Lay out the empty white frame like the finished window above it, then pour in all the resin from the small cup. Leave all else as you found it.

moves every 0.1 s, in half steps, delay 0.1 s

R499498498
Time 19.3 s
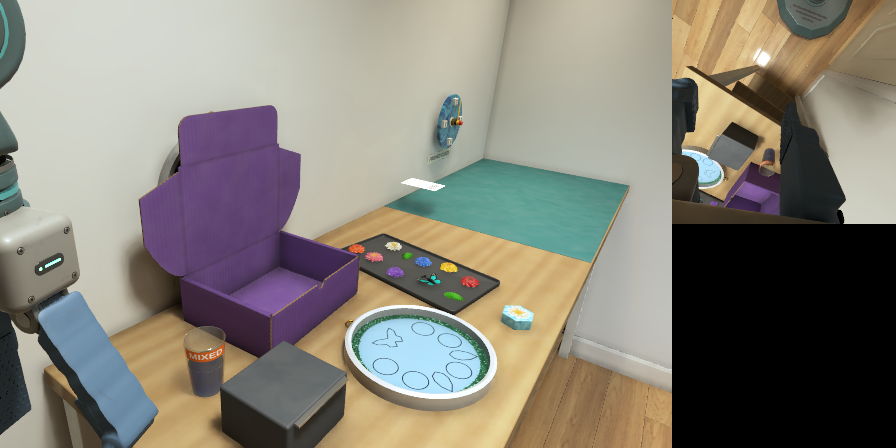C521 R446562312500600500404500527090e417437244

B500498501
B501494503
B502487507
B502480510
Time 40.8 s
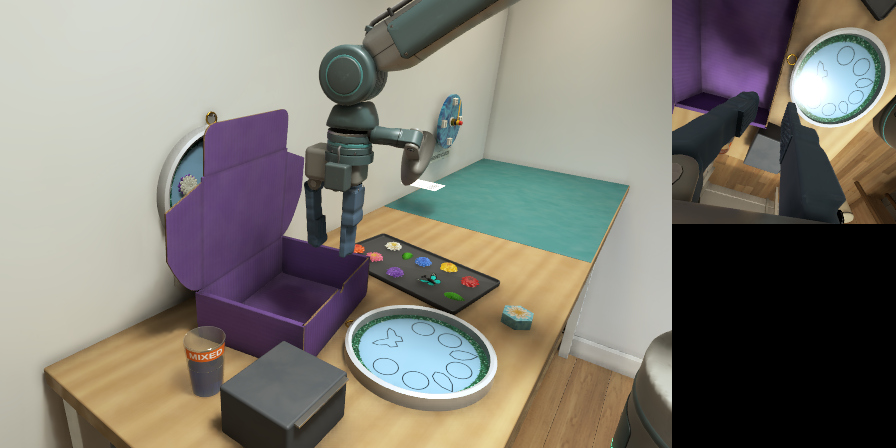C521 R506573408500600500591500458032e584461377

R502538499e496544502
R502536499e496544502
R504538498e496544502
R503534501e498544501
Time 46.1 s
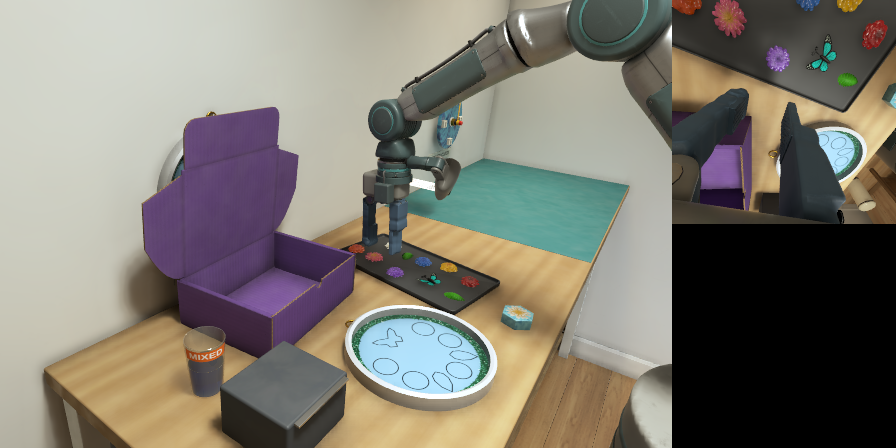C521 R535596460508599492577489437044e589486405

R529540531501502497500
R519522519
R510510508
hold
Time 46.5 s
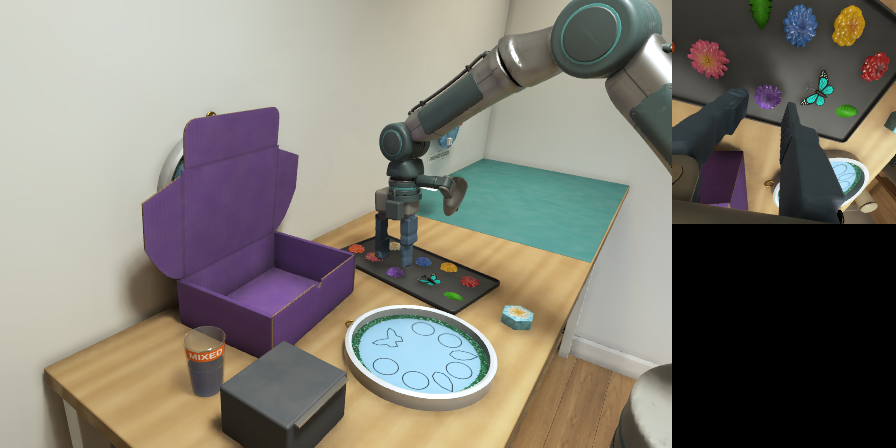C521 R542606467509599491575487435044e589491412

R502500499
hold
hold
hold
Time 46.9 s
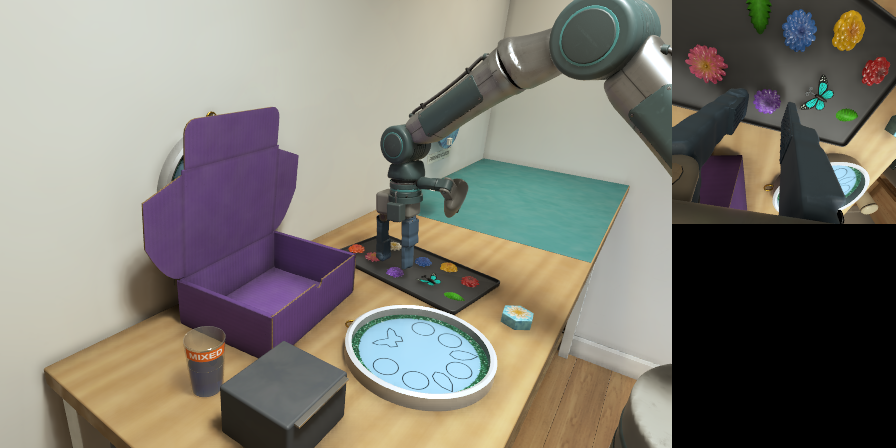C521 R542606468509599492575488435044e589492412

hold
hold
R498496497
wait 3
R498508497500508500500
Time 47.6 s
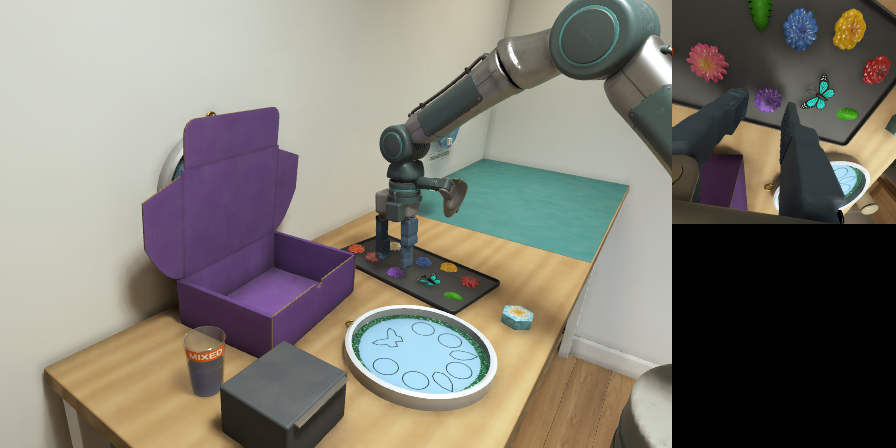C521 R542606468509599492575488435044e589492412

R497520495500514500500
R498530497500514500500
R498530497500510500500
R500522497
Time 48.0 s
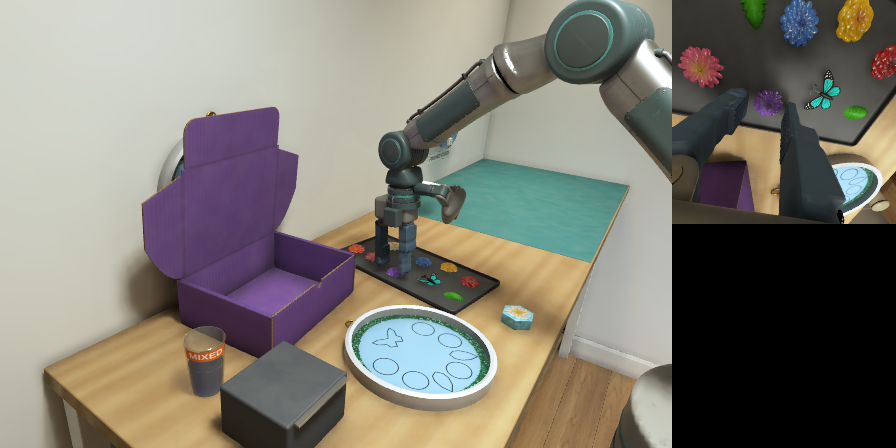C521 R541610468509599491570488430044e588493414

R500514497
hold
hold
hold
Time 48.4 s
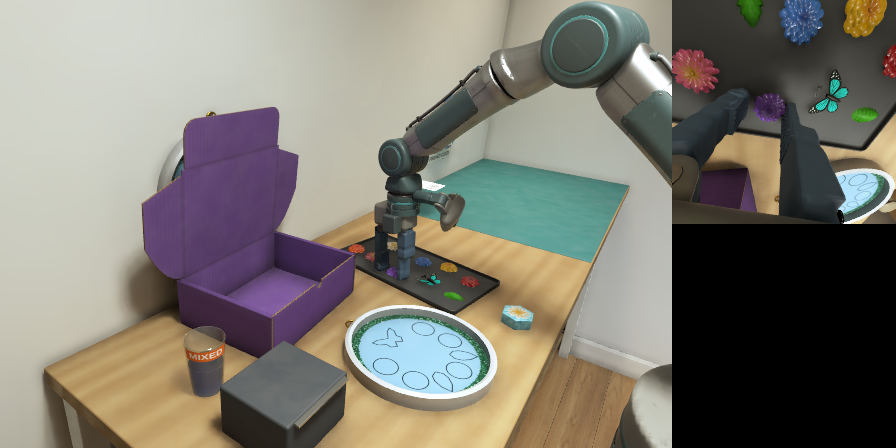C521 R541613468508599492569489428044e587494414

R502504496
R502500496496500498488
R502498496
R503500498499500498500
hold
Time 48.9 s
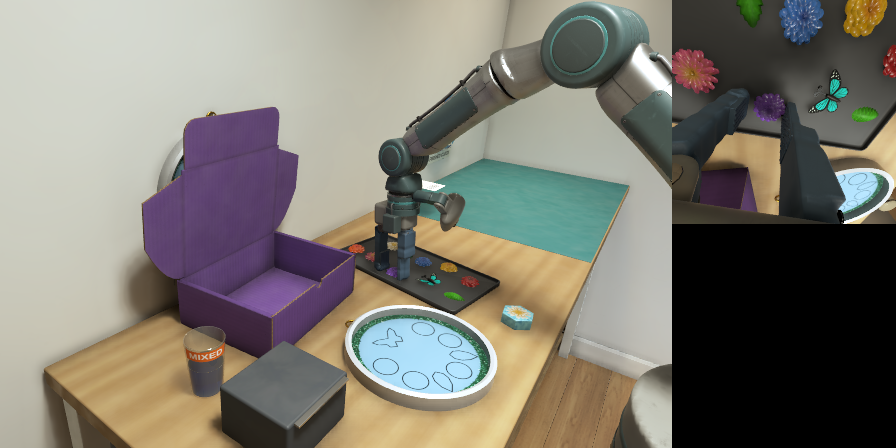C521 R541613468508599491569488428040e588495414

hold
hold
R500480497
R501460492
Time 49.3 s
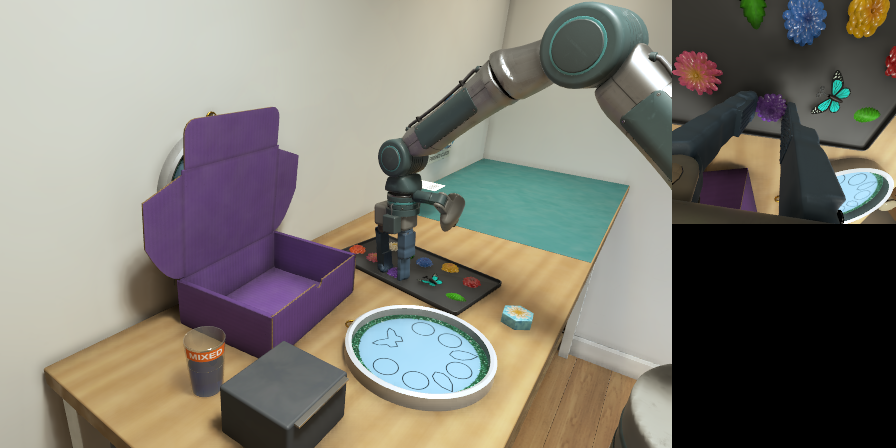C521 R541613467508599491569488428034e588495414

R494440466500502500500
R488434433500504500500
R482446400500506500500
R479468378500508500500
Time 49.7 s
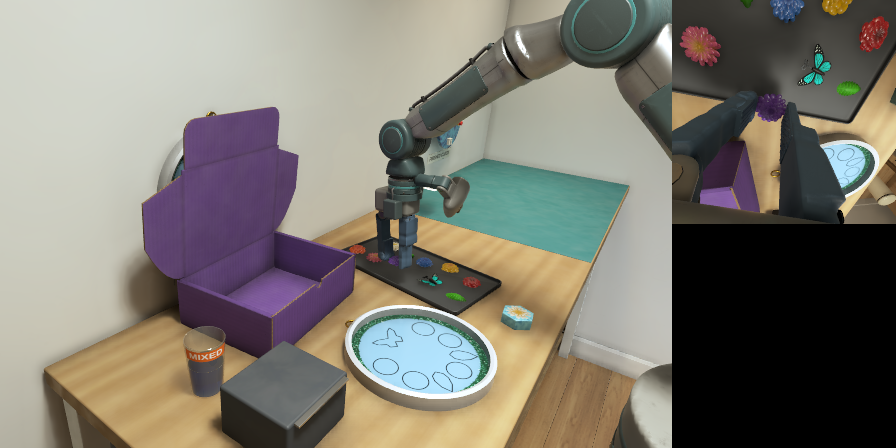C521 R540601458508599491567488427034e590488408

R476486369499508498500
R474494366497508500500
R475500367499508501500
R477504367499508501500
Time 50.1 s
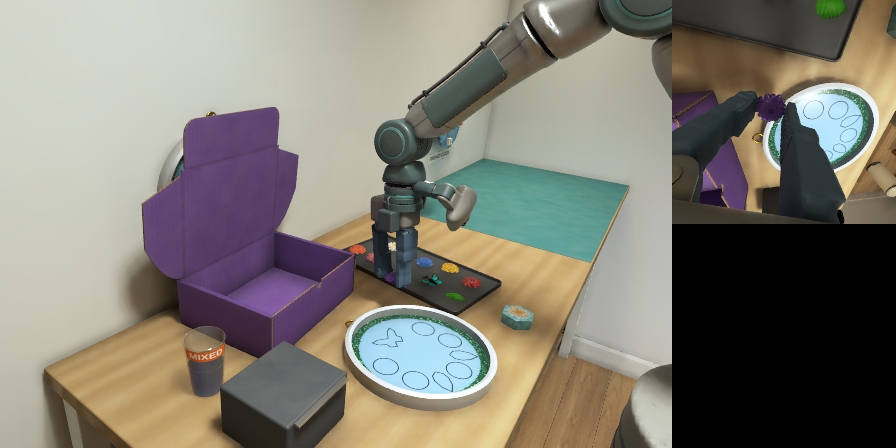C521 R534599431508599491563488423034e591479393

R478512366497508500500
R477518371497508500500
R479520383497508500500
R482518401499508501500
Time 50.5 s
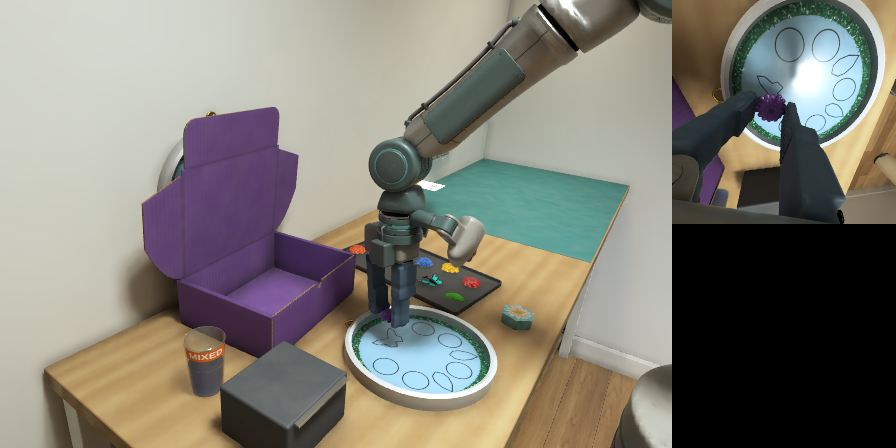C521 R530602403507599490558488419034e589475380

R488514431
R495508458
R499504480497502500500
R500500492
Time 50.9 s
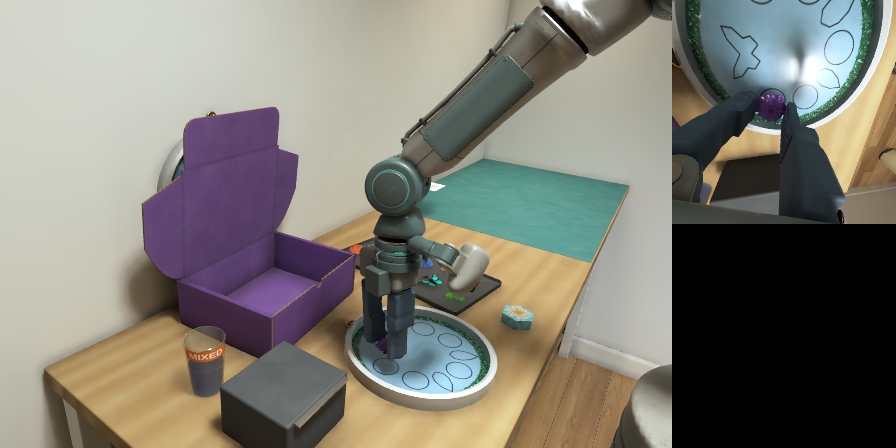C521 R527605390507599490556488418034e587474374

R500498497
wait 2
R503498500
hold
R504498501
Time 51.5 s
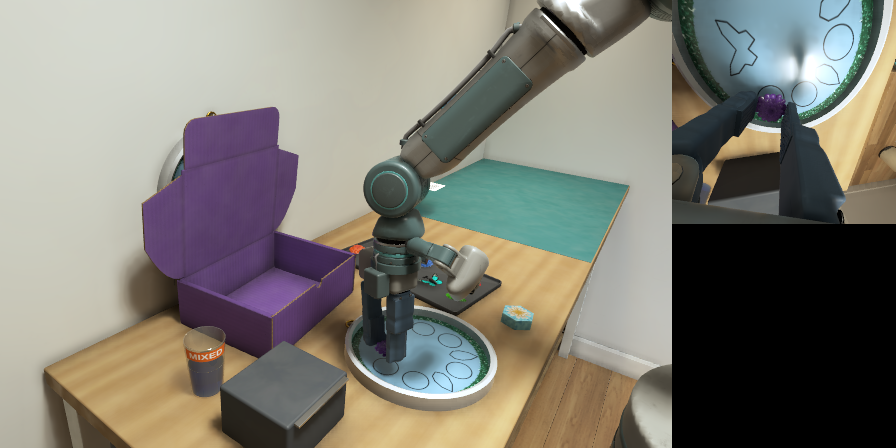C521 R527605389507599489555487417034e587474374

hold
hold
hold
R503506500
R504516498
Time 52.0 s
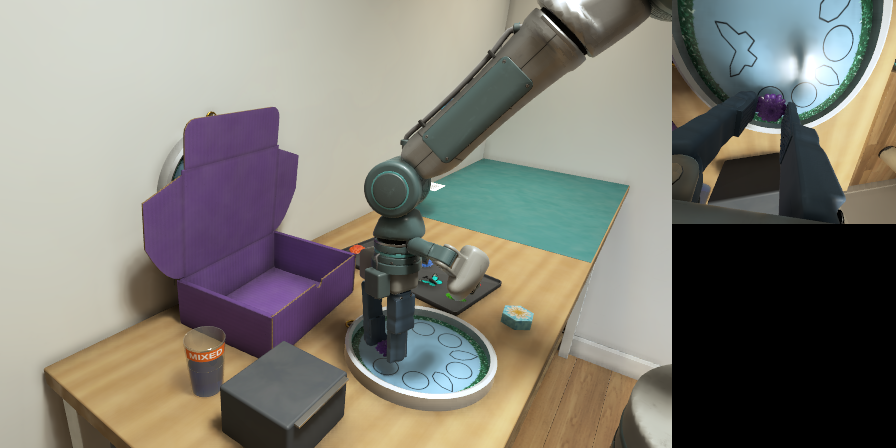C521 R527605390507599489555487417034e587474374

R504520498
R501518499
R501516499
R503514500
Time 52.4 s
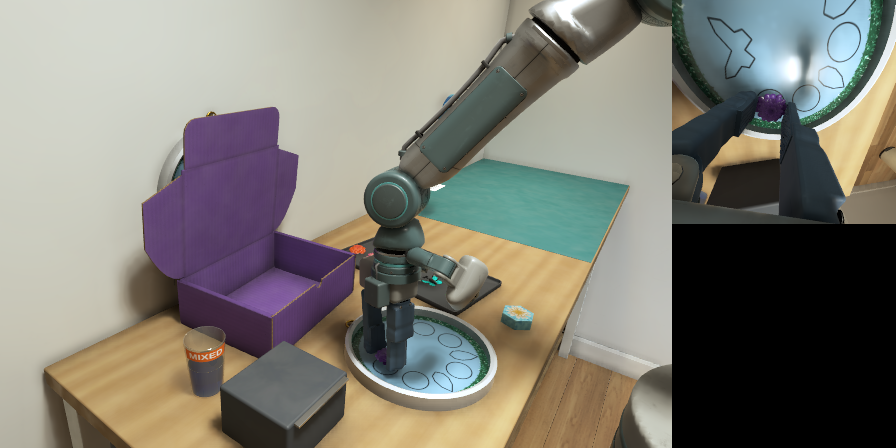C521 R527609389507599489555487417034e585476375

hold
R503500500
R503498500
hold
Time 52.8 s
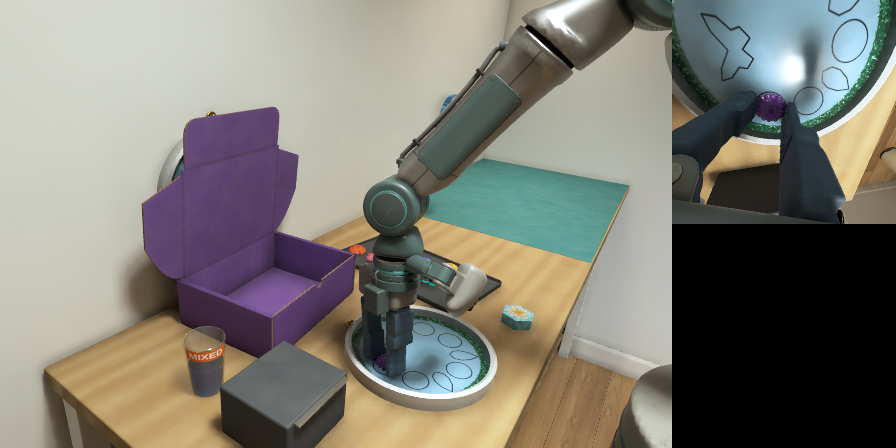C521 R527611389507599489555487417034e583477375

R501498501500500500506
hold
hold
hold
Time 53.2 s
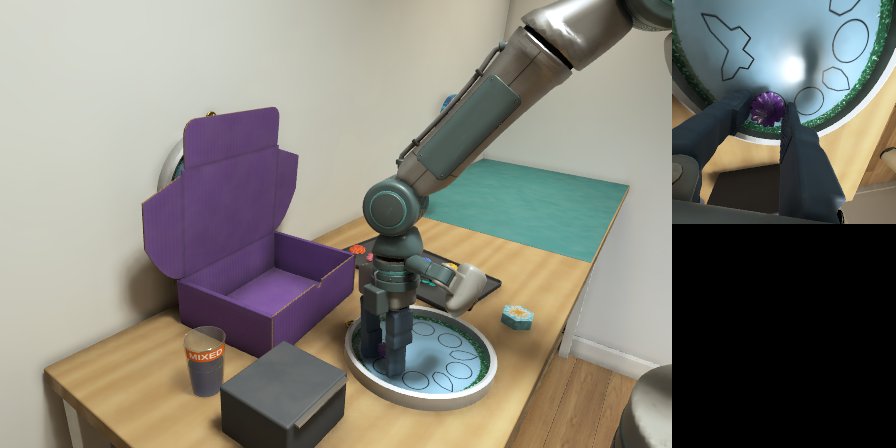C521 R527612389507599489555487417040e583477375

hold
hold
hold
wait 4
R503498500500500500504
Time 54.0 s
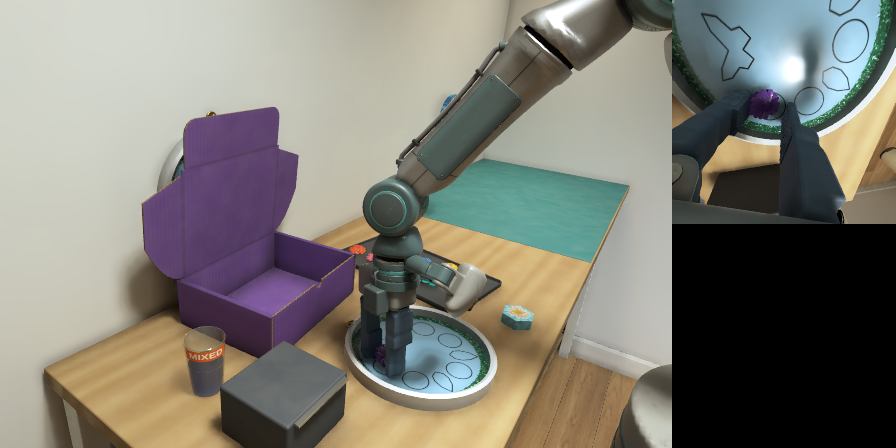C521 R527612389507599489555487417040e583477375

hold
hold
hold
R503496500
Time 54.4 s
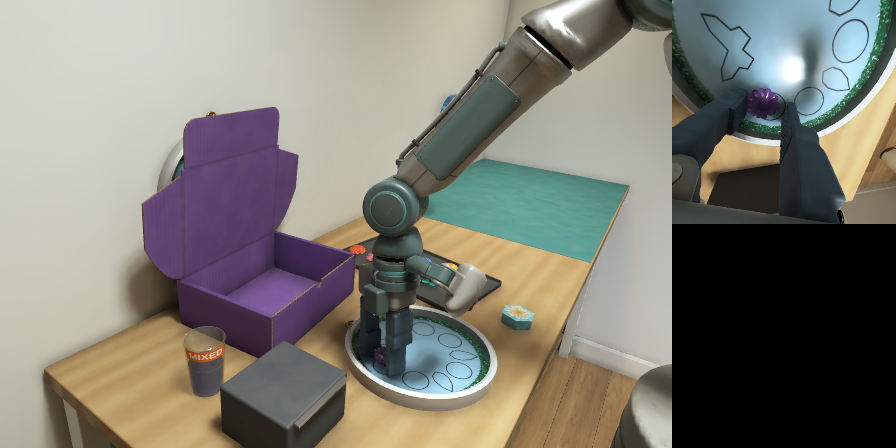C521 R527612389507599489555487417044e583477375

R503494500
R501486499501500501506
R503472497
R506462497
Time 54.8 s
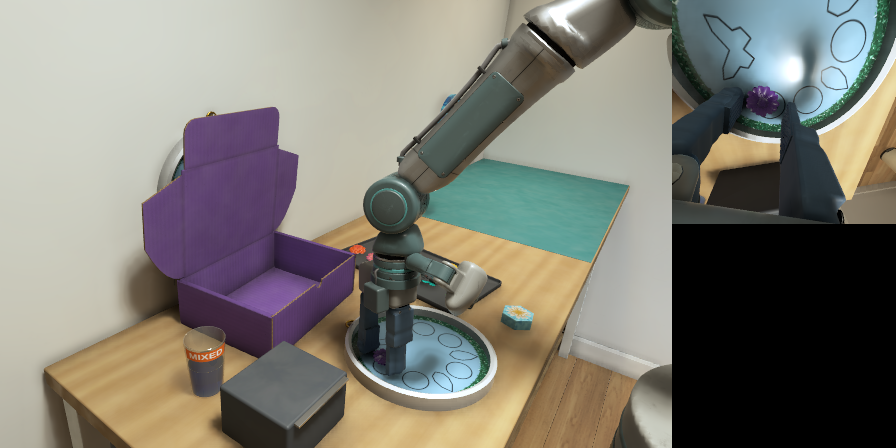C521 R527610389506599490555488417050e584476375

R505460497
R504468498
R504480498
hold
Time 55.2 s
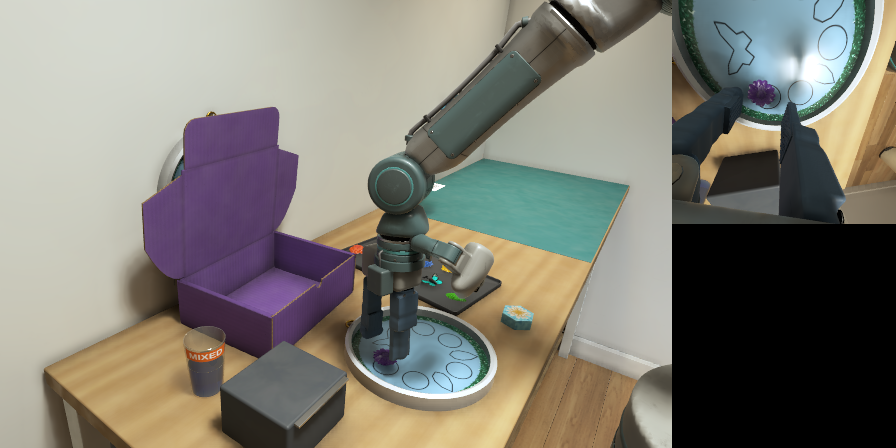C521 R528603389506599490555488417050e589473373

hold
hold
hold
R501496501501508496500
R500496503502518491500
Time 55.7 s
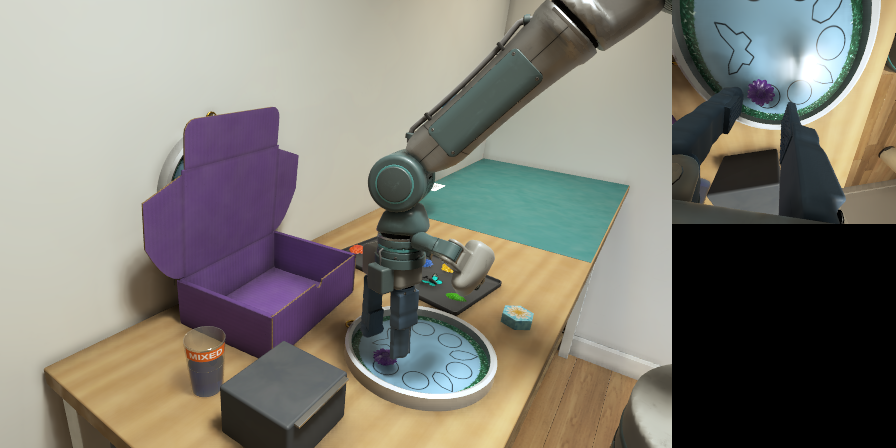C521 R528603389506599490555488417050e589473373

R500498506506534487500
R504498508507548482500
R504498508506558477500
R502498508507562476500
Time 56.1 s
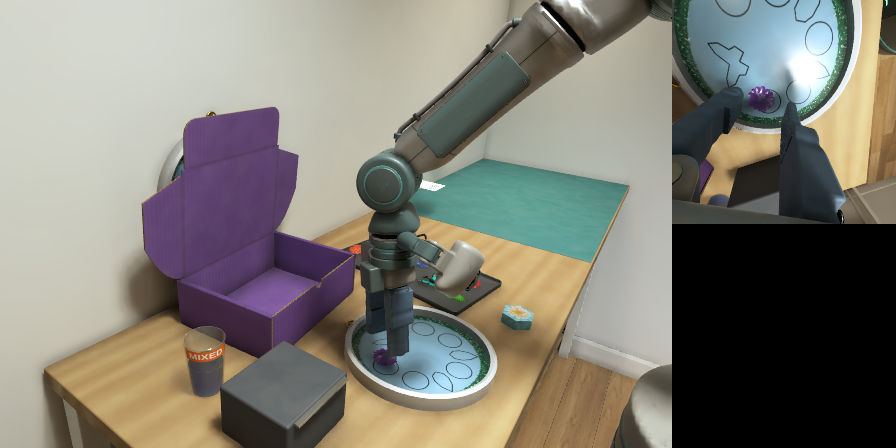C521 R528602390514599491533487407050e586475373

R503498508505562476500
R504498508502560475500
R503498507497560475500
R501498504495562475500
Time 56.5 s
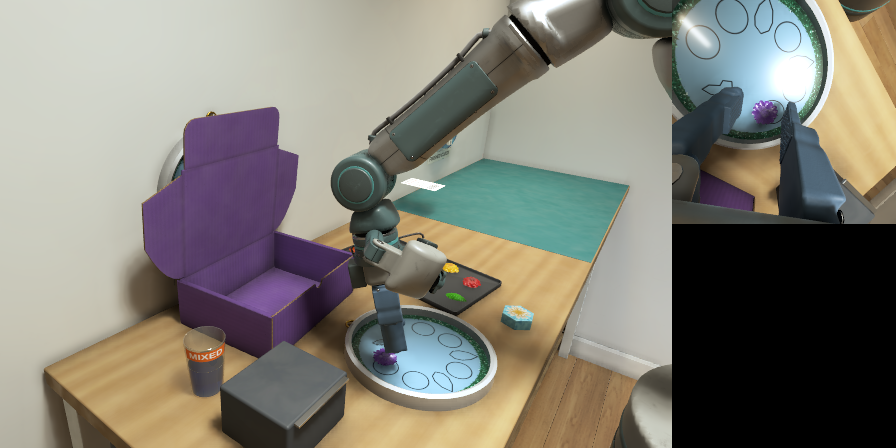C521 R528602391526595486486489402050e580480377

R502498504493562476500
R500496502489562477500
R498496502487562480500
R498498502484560483500
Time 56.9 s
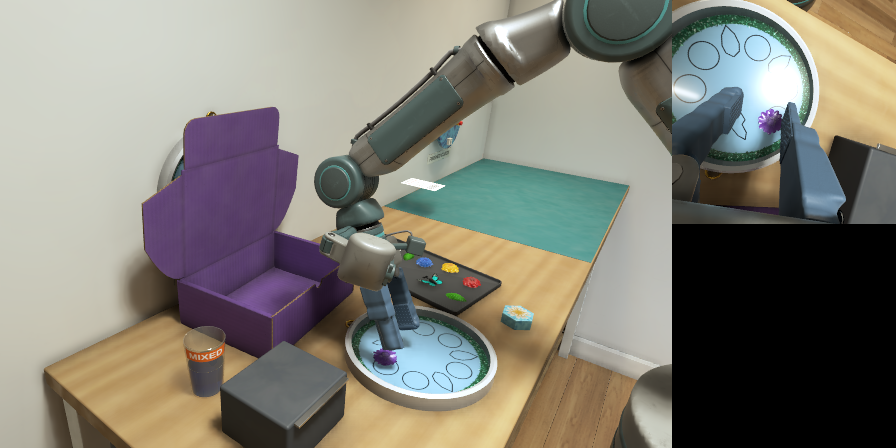C521 R528602392533588467442491419050e575486384

R497498503482560484500
R497498505481562486500
R494496504479562487500
R495496503478562490500
